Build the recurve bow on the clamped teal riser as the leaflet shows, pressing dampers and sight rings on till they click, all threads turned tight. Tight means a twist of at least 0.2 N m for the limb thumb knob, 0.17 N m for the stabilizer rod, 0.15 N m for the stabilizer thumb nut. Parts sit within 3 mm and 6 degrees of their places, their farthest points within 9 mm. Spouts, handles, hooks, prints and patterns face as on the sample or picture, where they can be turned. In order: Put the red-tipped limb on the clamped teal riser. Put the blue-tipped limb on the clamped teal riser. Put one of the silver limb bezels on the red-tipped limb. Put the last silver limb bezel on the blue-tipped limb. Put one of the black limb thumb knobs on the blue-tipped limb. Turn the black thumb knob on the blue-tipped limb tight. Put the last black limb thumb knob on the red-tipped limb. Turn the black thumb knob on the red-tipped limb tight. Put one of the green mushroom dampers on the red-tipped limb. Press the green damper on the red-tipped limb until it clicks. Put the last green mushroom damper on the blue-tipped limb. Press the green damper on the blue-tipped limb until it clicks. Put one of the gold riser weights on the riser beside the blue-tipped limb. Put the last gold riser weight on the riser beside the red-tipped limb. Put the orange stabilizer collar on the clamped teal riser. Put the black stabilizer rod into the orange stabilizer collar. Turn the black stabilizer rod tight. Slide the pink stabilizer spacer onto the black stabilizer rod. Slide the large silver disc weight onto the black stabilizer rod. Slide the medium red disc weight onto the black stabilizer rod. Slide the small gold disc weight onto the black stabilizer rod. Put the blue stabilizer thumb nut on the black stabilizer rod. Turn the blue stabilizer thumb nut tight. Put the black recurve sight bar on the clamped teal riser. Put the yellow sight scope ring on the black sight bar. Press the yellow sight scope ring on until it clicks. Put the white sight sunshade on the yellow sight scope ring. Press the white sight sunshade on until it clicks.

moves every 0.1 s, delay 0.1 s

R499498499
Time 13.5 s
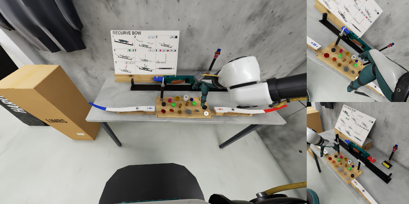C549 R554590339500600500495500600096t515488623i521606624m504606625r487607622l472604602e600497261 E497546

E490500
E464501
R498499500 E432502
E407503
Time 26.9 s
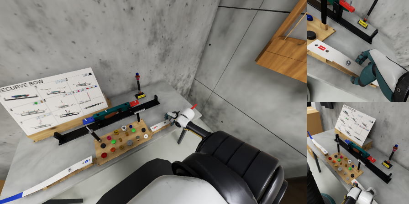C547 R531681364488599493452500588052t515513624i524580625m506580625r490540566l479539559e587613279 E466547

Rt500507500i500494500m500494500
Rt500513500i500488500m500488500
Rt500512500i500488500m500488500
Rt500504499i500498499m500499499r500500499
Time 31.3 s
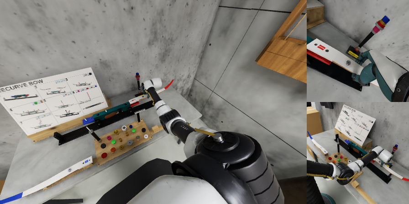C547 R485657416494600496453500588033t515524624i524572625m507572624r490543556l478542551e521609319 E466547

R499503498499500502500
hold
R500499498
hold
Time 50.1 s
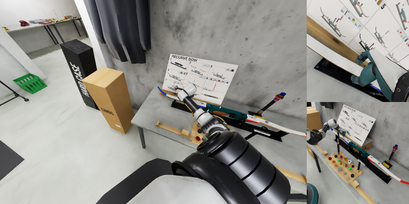C547 R572661409506600497542500591039t515522624i524575625m506575625r490541565l479539559e572609307 E466547

R496477475504508501500t500502500i500498500m500498500r500500501l500500501
R494485463507513502500t500511498i500493499m500494499r500500499l500501499
R493496455508516503500t499493501i501502501m500502501r500500501l500500501
R494502453509517503500r500500501
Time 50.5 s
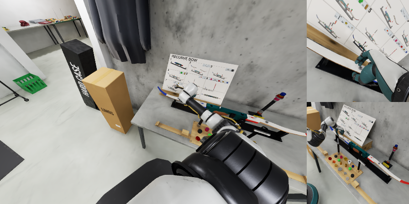C547 R570654401505600503552495586029t516528623i523571625m506571624r490540565l478539559e582605300 E466547

R495506454509517503500
R496509456508517503500i500501500
R498511456508517503500
R499512457508517503500
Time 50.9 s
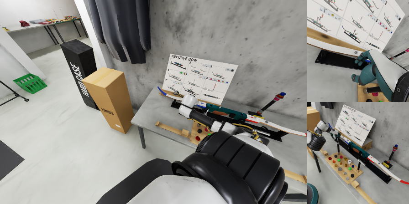C547 R568656383502599515571488570038t515521624i524574626m506574625r490540566l478539560e592602289 E466547

R500513457508517503500
R502512459508517503500
R504513459509517503500
R505513461509517503500
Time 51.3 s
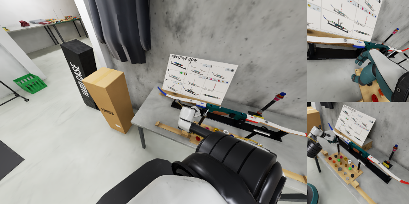C547 R569662366503596526586484549039t515520624i524574626m506574625r490540566l478539560e593607276 E466547

R508513462508516503500
R511513463508516503500
R514513465508517503500
R516513467508517503500
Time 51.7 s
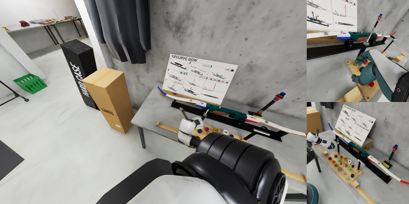C547 R573667350506593537595483525039t515520624i524574626m506574625r490540566l478539560e591611262 E466547

R518513468508516503500
R519512470508515503500
R516510475506513502500
R511506483504509502500
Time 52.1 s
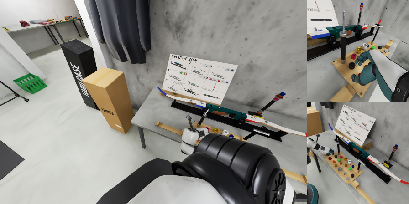C547 R582673336512587547599487498039t515520624i524574626m506574625r490540566l478539560e592610250 E466547

R505503491502506501500
R501501496
hold
hold
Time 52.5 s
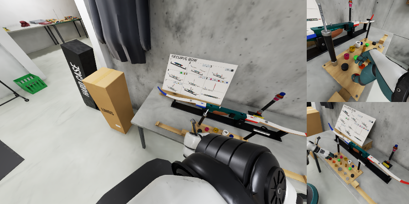C547 R584675332515586548599488490039t515520624i524574626m506574625r490540566l478539560e592610249 E466547

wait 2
R498499501
hold
R498499501
hold
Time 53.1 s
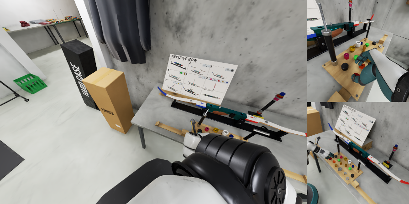C547 R584675333515586548599488491039t515520624i524574626m506574625r490540566l478539560e591610249 E466547

hold
B499498496
B497493485
B494485470
B490478455
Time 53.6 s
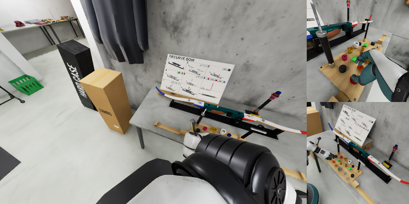C547 R585675333515586548599488490039t515520624i524574626m506574625r490540566l478539560e592610250 E466547

B487473444
B485469437
B485468434
B485469436
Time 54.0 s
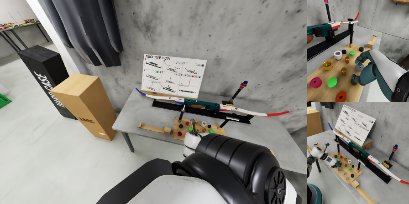C547 R584675332515587548599489491039t515520624i524574626m506574625r490540566l478539560e591610249 E466547

B487473443
B489477453
B493484466
B496492482
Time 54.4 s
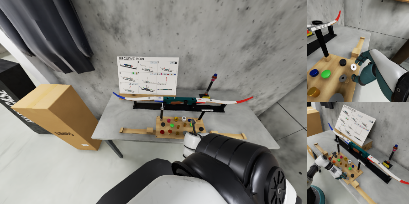C547 R583675332515586548599489491039t515520624i524574626m506574625r490540566l478539560e589610250 E466547

hold
hold
hold
hold
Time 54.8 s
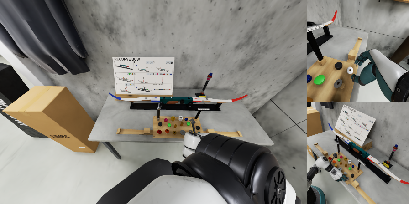C547 R584675333515586548599488491039t515520624i524574626m506574625r490540566l478539560e591610249 E466547

hold
hold
hold
hold
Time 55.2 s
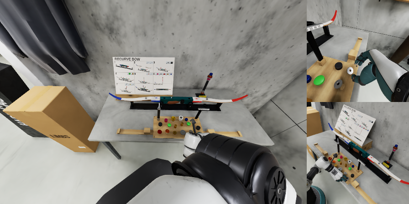C547 R584675333515586548599488491039t515520624i524574626m506574625r490540566l478539560e591610249 E466547

hold
hold
R499502502500501500500
R501505504500503501500
